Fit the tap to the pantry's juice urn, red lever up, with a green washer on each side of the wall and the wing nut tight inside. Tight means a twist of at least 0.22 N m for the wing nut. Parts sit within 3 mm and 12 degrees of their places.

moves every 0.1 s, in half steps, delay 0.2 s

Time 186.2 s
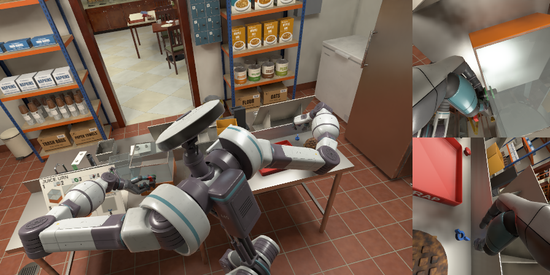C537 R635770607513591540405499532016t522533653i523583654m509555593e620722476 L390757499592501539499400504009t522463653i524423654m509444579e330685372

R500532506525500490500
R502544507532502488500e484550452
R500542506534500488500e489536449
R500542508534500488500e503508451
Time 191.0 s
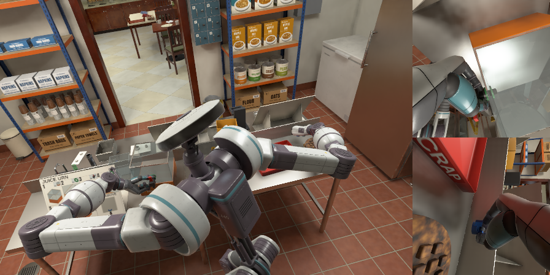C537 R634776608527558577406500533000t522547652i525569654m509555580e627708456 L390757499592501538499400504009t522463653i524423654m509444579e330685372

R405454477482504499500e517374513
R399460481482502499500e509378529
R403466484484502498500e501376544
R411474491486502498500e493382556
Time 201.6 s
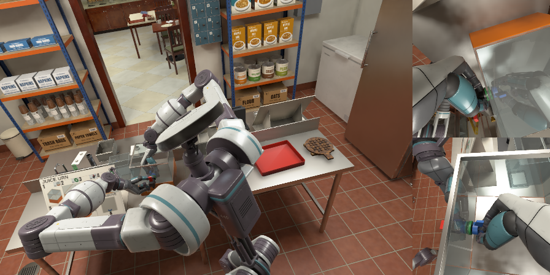C537 R393761512543573447417555508000t521547652i525569654m509555580e485645565 L390757499592501538499400504009t522463653i524423654m509444579e330685372

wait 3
R500500500t502504499i501494498m500501499
R499500502t501502499i501498499m500500499
R498500506t500499500i500501500m500499500
R499498510m500499501
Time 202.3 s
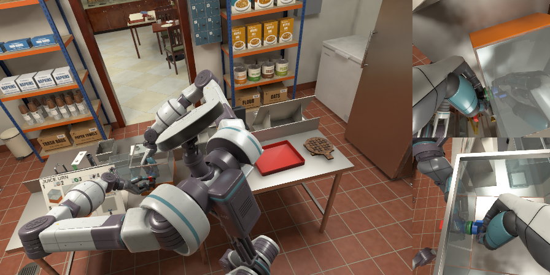C537 R393761512543573447417555508000t521547652i525569654m509556579e485645565 L390757499592501538499400504009t522463653i524423654m509444579e330685372

R500494516
R498490522t500499500i500501500
R498488522t500498500i500502500
R501484521499504496500t500494500i499507500m500500502
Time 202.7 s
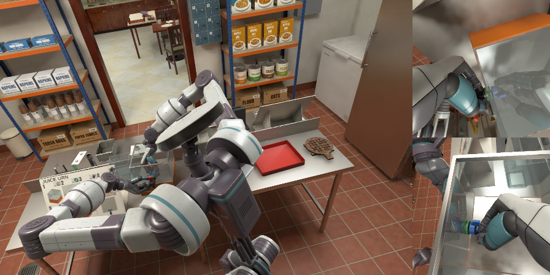C537 R393761515543573447417555508000t521546652i525571654m509555580e486646565 L390757499592501538499400504009t522463653i524423654m509444579e330685372

R502480515495512486500t500491500i498510500m500497505
R502476509492520475500t500492500m500499509
R503474503491522471500t500494501m500501506
R504472499491524471500m500500504e490498497
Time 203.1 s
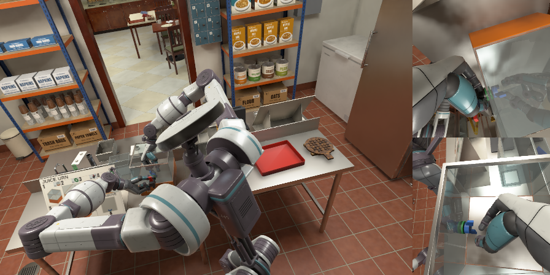C537 R393757518544569443420560511007t521539652i523579654m509553584e487645565 L390757499592501538499400504009t522463653i524423654m509444579e330685372

R507472498489524470500m500500503e501510502
R509472498489524470500m500500503e498508501
R506466502491524471500m500500503e495492497
R509474496490524468500m500501502e496500499
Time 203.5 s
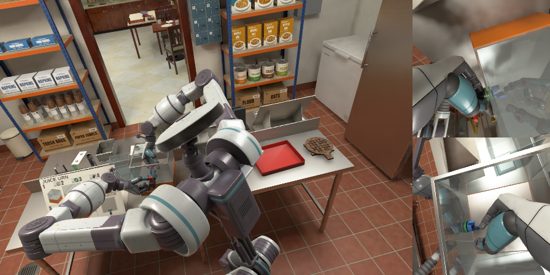C537 R394751518547555431437576518012t521534653i523581654m509553590e485645565 L390757499592501538499400504009t522464653i524424654m509444579e330686372

R507472496489524470500m500501502e505510503
R509470498489522470500e503508503
R509470498489522470500
R509472498492524469500e501508502
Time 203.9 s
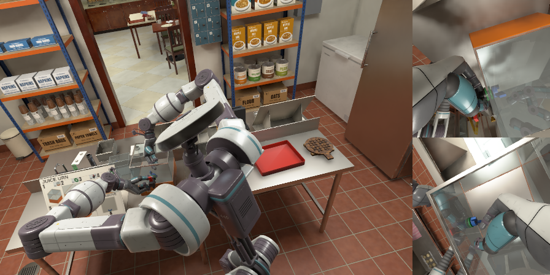C537 R396744517544541420458588522013t521534653i523581654m509554593e485645565 L390757499592501538499400504009t522463653i524423654m509444579e330685372

R507468498491524471500e513512506
R511472499489524470500e513512506
R511470499489524470500e508502502
R511476497491522471500e507510504
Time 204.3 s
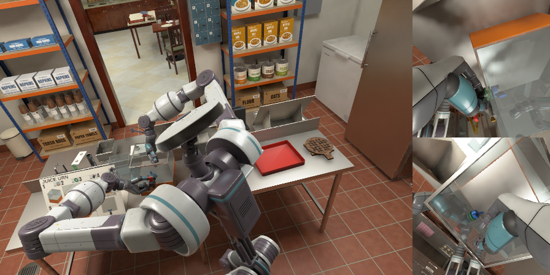C537 R397737516536527411481596521013t521534653i523581654m509554593e487646566 L390757499592501538499400504009t522463653i524423654m509444579e330685372

R505482497494514482500
hold
R500496500498500499500
hold
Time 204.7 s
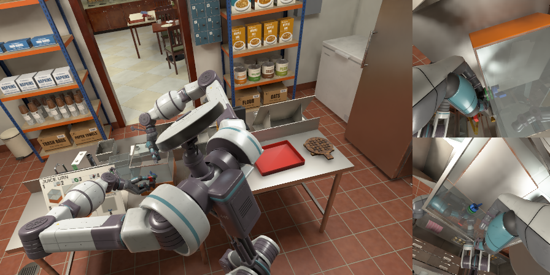C537 R398733515528517405500598518013t521534653i523581654m509554593e489647566 L390757499592501538499400504009t522463653i524423654m509444579e330685372

hold
Rt506502500i500505501m499500501
Rt535517497i499527500m499503521
Rt558540482i501560491m497534554
Rt556561462i507579472m495597552
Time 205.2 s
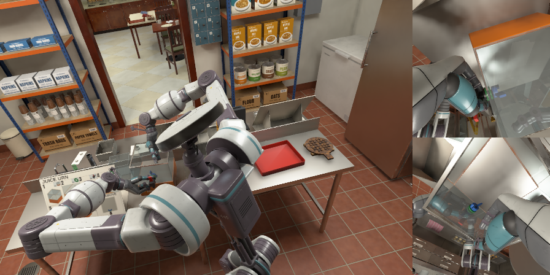C537 R399732515528517405499598517013t522535653i523582655m509554593e489647566 L390757499592501538499400504009t522463653i524423654m509444579e330685372

Rt525569448i511561470m499629507
Rt492557454i510530480
Rt486531475i508511490
Rt491509494i505502498m501506494
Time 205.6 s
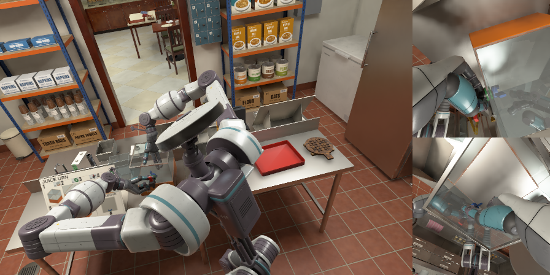C537 R398732515528517405499598517040t591595618i529663633m504647653e489647566 L390757499592501538499400504009t522463653i524423654m509444579e330685372

Rt496496507i504492507m500476517
Rt491485517i504483515m500407524
Rt481479520i503469522m501371478
Rt470478515i502475516m502400433
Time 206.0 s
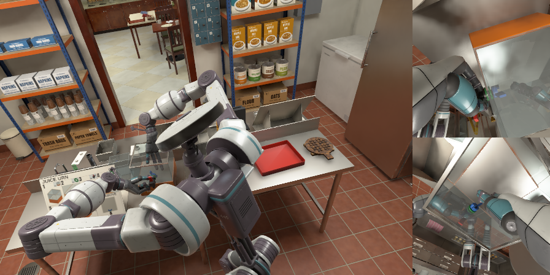C537 R399732515528517405499598517032t576624596i537671627m506681634e489647566 L390757499592501538499400504009t522463653i524423654m509444579e330685372

Rt478485507m501457435
Rt487495500i500492503
Rt498497502m500500492
Rt501498501m500501494
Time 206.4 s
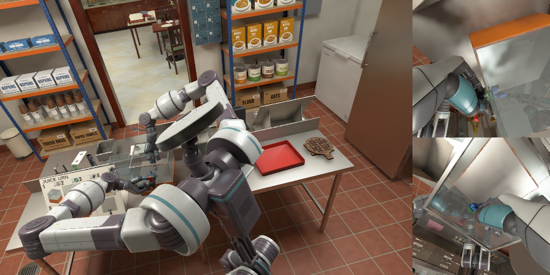C537 R399732515528517405499598517000t547600617i540640648m508550591e489647566 L390757499592501538499400504009t522463653i524423654m509444579e330685372

R498500493t501497501
R496500482t500498499
R495500474
R496500476
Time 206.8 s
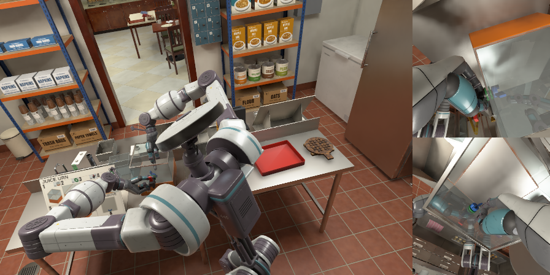C537 R398732515528517405499598517000t545597618i540636649m508550581e489647566 L390757499592501538499400504009t522463653i524423654m509444579e330685372

R486496482
R472494490
R458500493e462514494
R456516494e463536498
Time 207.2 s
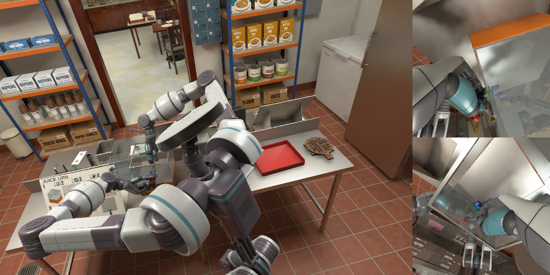C537 R397732510528517405499598517000t544596617i540636649m508550580e487647566 L390757499592501538499400504009t522463653i524423654m509444579e330685372

R464532497e471544501
R478544498e477538500
R498546501i501501500
R516548500
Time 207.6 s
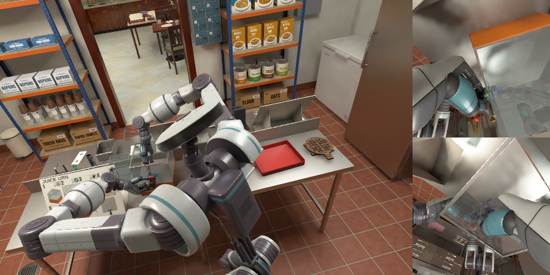C537 R389735509528517406500598518000t544596617i539635650m508550580e480652565 L390757499592501539499400504009t522463653i524423654m509444579e330685372

R532536502i501503499
R545522502i500503499
R551502503
R547484502
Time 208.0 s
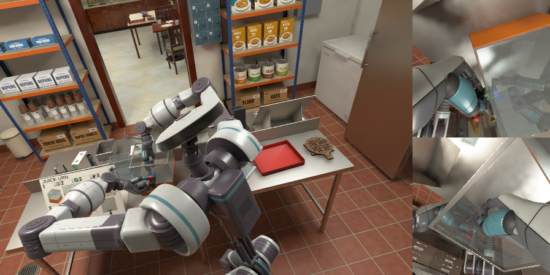C537 R391743509528517406499598517000t544596617i541635650m508550580e480656566 L390757499592501538499400504009t523463653i524423654m509444579e330685372

R536466503i498501500
R520456501
R501450498i497497501
R483454495i498496502
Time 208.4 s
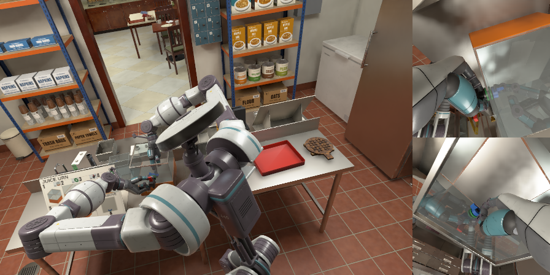C537 R400741510528517405499598517000t544596617i542640648m508550580e489654568 L390757499592501538499400504009t522463653i524423654m509444579e330685372

R466464495i499495502
R453480496i500495502
R450500495
R453520496i502497501
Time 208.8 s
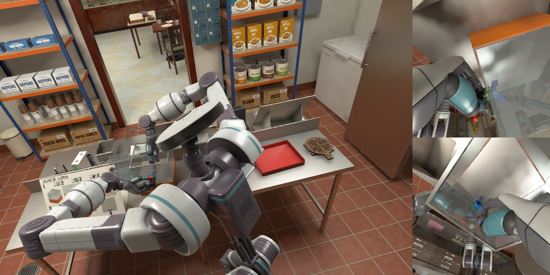C537 R398732510528517405500598518000t544596617i538639649m508550580e489650567 L390757499592501538499400504009t521463653i524423654m509444579e330685372

R466536497e466526495
R482546499e480530499
R502548501i502502499e495528503
R520546501
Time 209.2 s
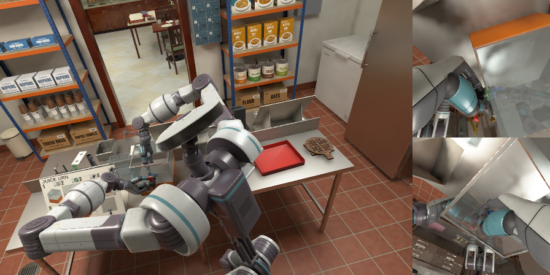C537 R389735509528517406500598518000t544596617i539633651m508550580e479652565 L390757499592501539499400504009t522463653i524423654m509444579e330685372

R537534502i501504498
R547518502i500504499
R551498503i499504499
R547480502
